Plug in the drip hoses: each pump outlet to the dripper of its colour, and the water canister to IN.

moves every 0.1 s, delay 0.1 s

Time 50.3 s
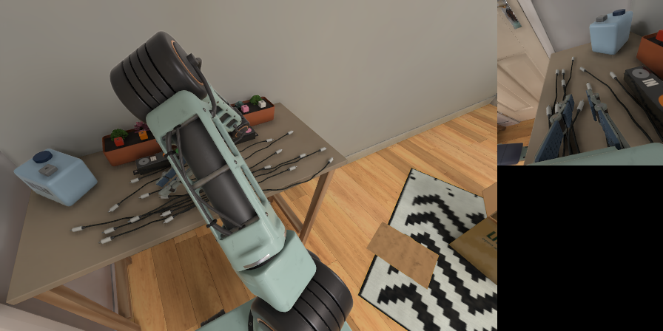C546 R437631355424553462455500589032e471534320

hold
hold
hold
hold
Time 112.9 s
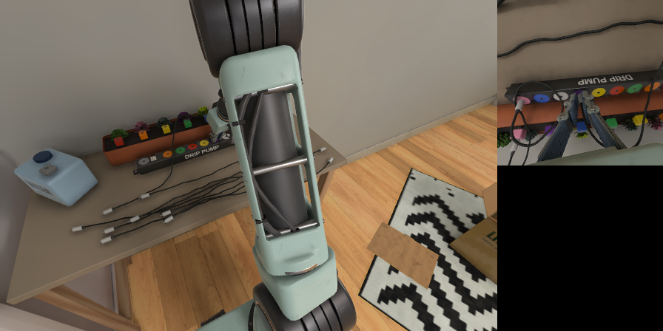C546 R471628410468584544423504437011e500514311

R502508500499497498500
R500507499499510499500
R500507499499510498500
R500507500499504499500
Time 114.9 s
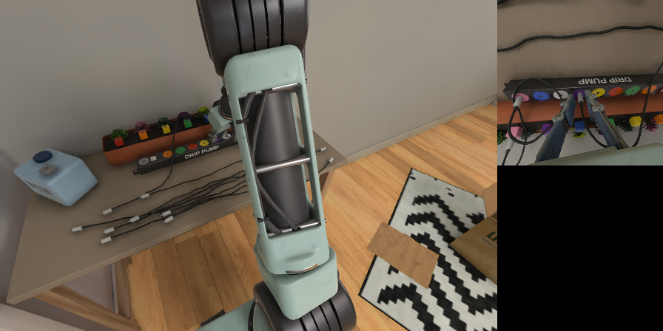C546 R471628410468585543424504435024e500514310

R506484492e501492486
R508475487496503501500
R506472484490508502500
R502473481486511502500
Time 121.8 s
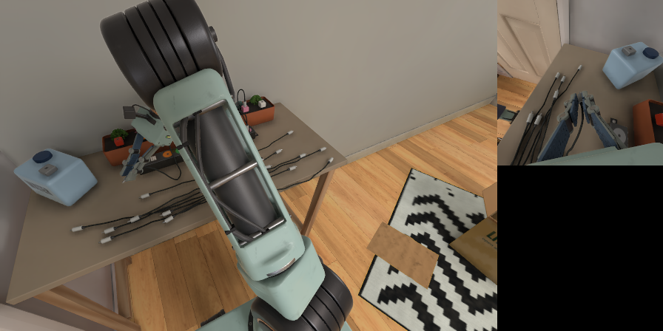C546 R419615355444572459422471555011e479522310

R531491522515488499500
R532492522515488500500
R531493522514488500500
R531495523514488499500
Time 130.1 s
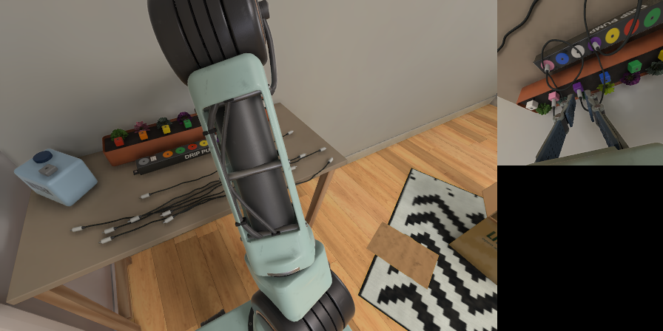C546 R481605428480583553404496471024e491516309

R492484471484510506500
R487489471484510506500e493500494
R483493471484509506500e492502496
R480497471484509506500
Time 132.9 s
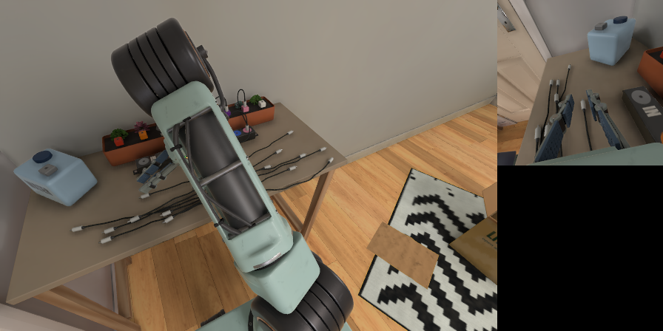C546 R423629355425554462454499589032e474531318

hold
hold
hold
R501506501500501500492
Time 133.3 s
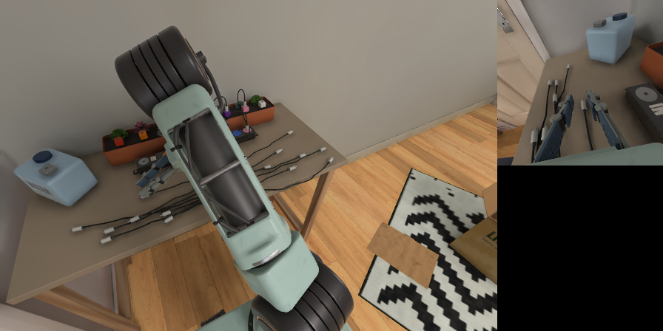C546 R422632355424553461454500589032e474532319

R502511502500502500500
R501514501
R500513500
R500510500
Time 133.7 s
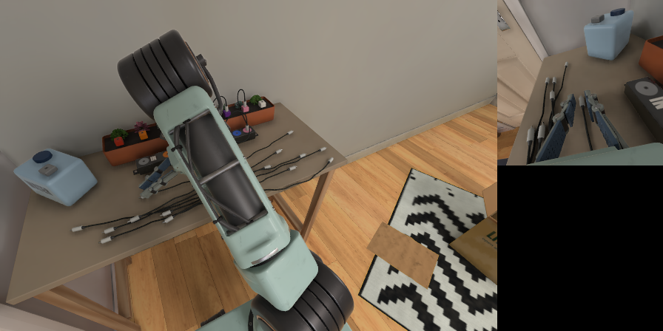C546 R423636355424553463456500590024e473534321

R500506500
hold
hold
R500500500500501499476
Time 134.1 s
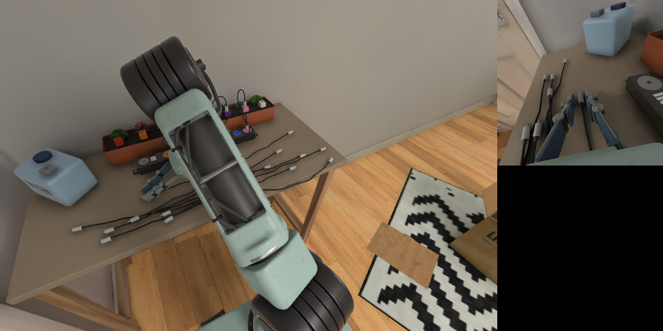C546 R423638355424553463456500590024e473536322

hold
hold
hold
hold
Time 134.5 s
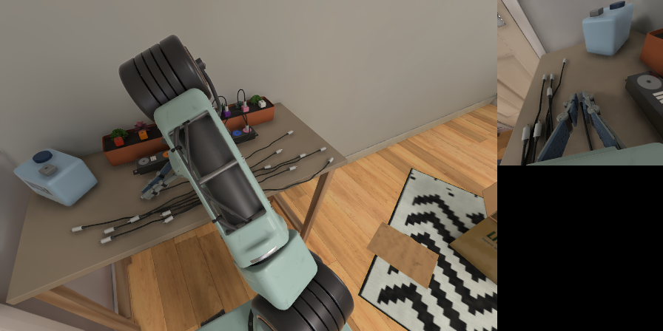C546 R423639355424553463457501590011e473535322

hold
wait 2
R500490500504499500500e499492491
R500480500508499499500
R501474499512499498500
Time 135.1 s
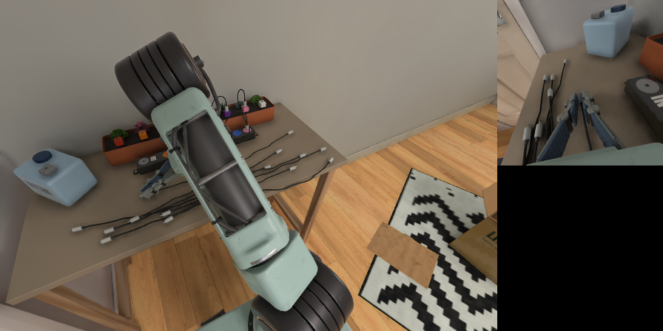C546 R423634355424556466456495590011e473532318

R501472499516499497500
R502470499518499496500
R503470499518499495500
R504472500517499495500
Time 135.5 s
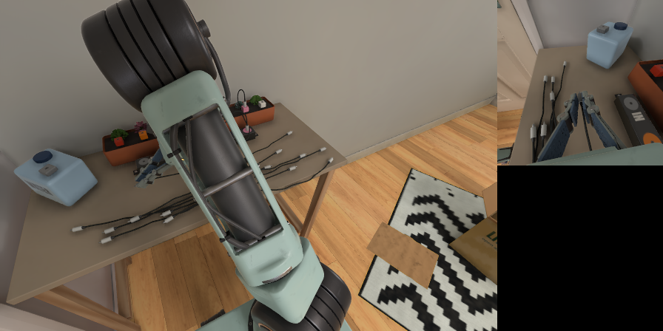C546 R423623355428566479454478586011e478520306

R505471500518499494500
R506471501518499493500
R507471502517499493500
R510473504516498492500
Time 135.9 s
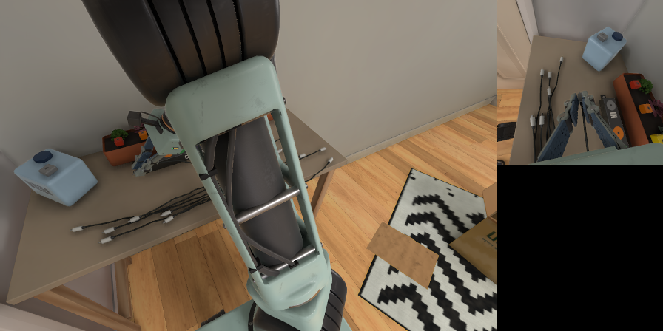C546 R426609355436577499449458575011e494507286

R513473505516498491500
R515475507516497491500
R518478509515497490500
R521483511514496489500
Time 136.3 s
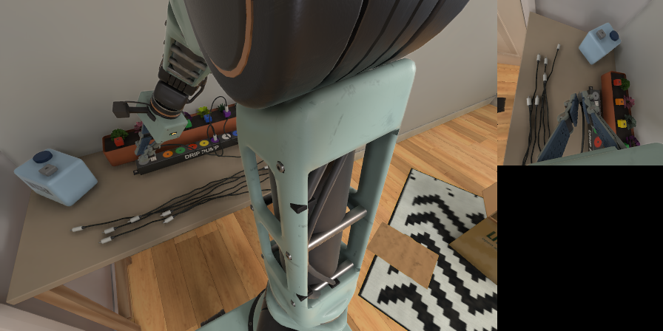C546 R432599358445583514441450563011e505503278

R523488512514495488500
R525495514513495488500
R525501515513494487500
R524507515512493487500
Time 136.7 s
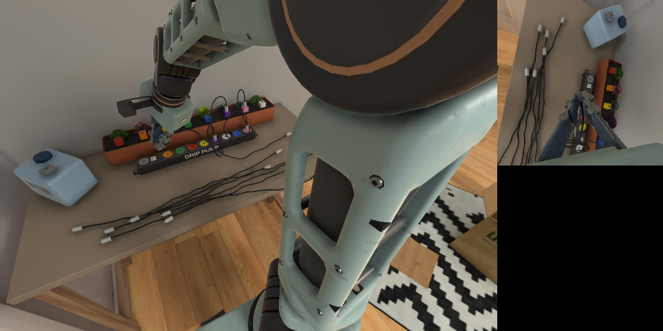C546 R442595363459587528428450548011e515502275

R523510515511492487500
R521513515510491486500
R519517515509490486500
R515519515508489487500
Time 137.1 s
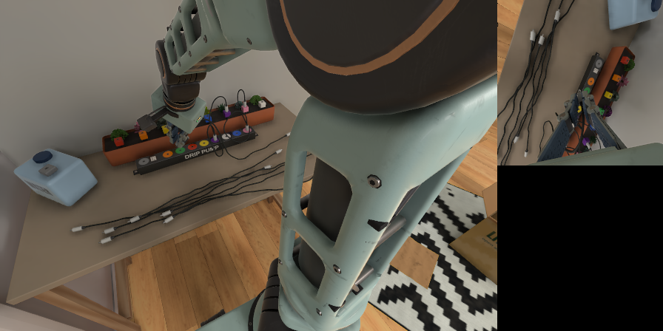C546 R453601371474589538412462527011e514502275

R512520515508489488500
R509522516508489488500
R506523517508488488500
R502522517507487488500e470507509
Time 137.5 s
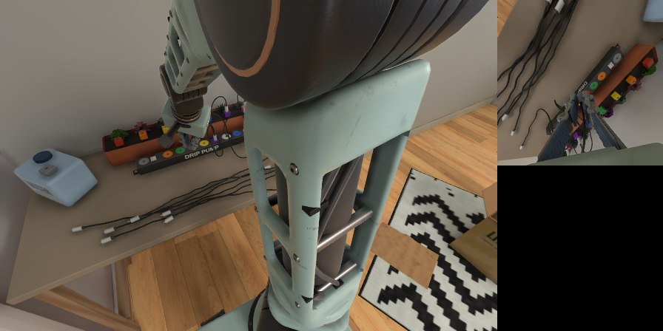C546 R457609377481588544404475510011e507503278

R499520518506486489500e471508511
R496518519506486490500
R494517521507486490500
R490514524506488492500
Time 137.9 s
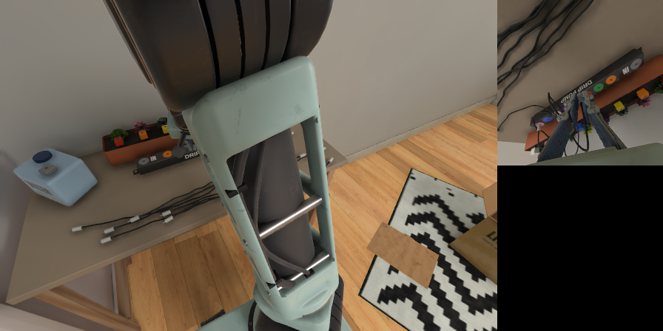C546 R457618385486586548401491487011e495506283

R487513528505490494500
R486509530503494497500
R487505527
R492502515
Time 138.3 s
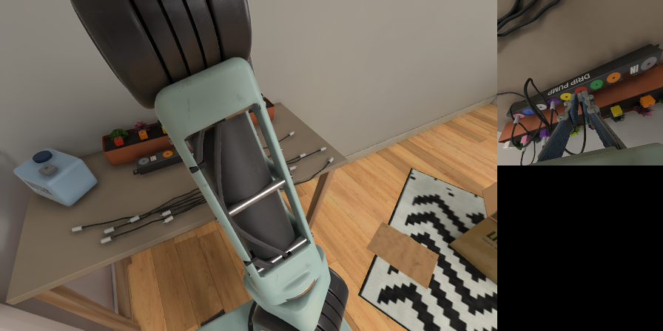C546 R451623397487585551403501474011e486511293

hold
hold
R500499500
R500500500
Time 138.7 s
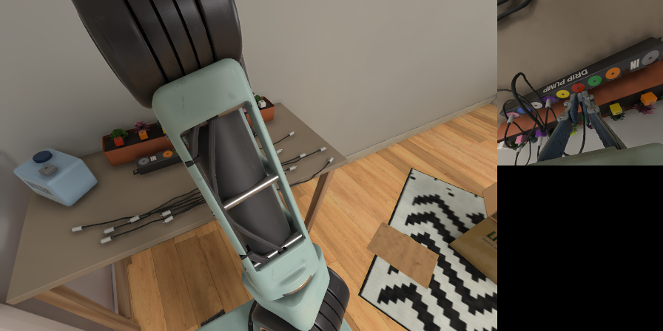C546 R450623400486585552403500474011e484513296

R501504499
R501508498501500500500
R501507499
R500504499
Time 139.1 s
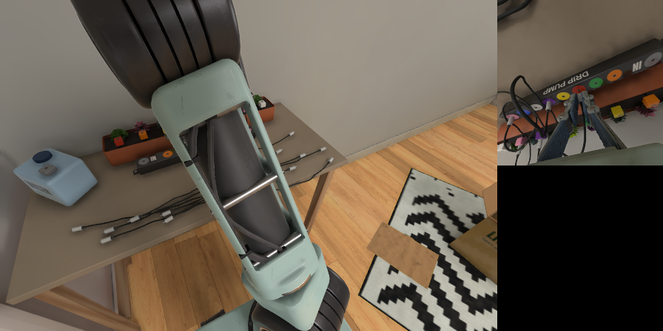C546 R450625399486584552403500474011e484513296

R500504500
R500504500
hold
hold
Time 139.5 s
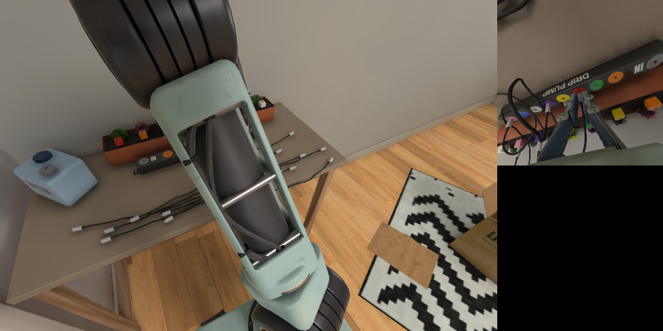C546 R450626399486584553403500474011e483514297

R501502500499496500500
R502503500499492499500
R502504501499489499500
R502506501499487499500
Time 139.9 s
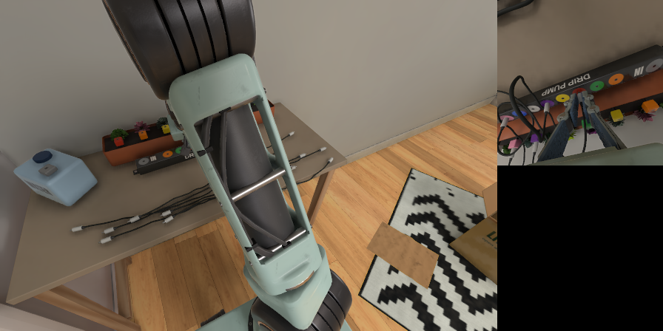C546 R450627399482584551406500467011e487513299

R503507501499485499500
R503509501499484499500
R503510501499483499500
R504509502499481498500
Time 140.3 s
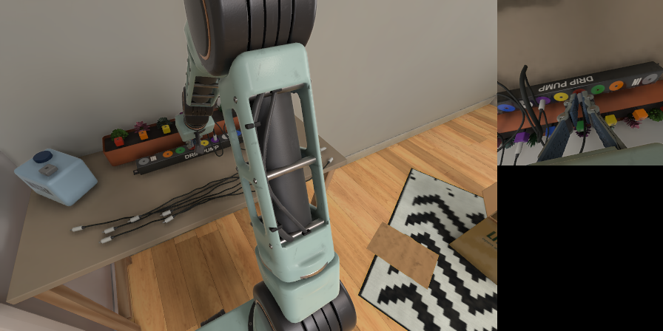C546 R451628400471584545416500446011e499512306

R504508502499481498500
R504508502499484499500
R502508500499497499500
R500508499499512499500
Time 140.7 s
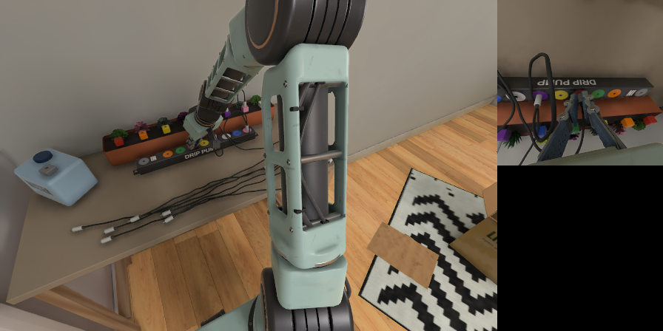C546 R451629400460584537432500427011e512514314

R499507498499518499500
R499507498498517499500
R499506499498511500500
R500506500498504500500
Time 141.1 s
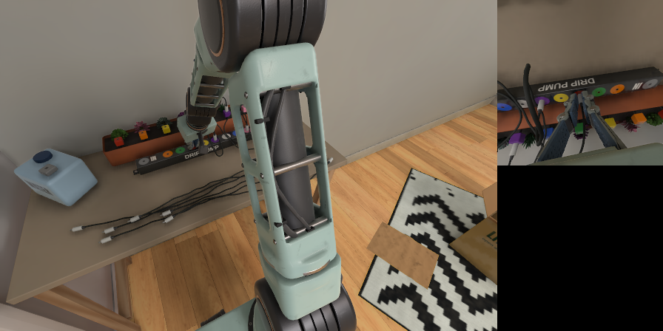C546 R451629400471584545416501445011e502513308

hold
hold
hold
hold
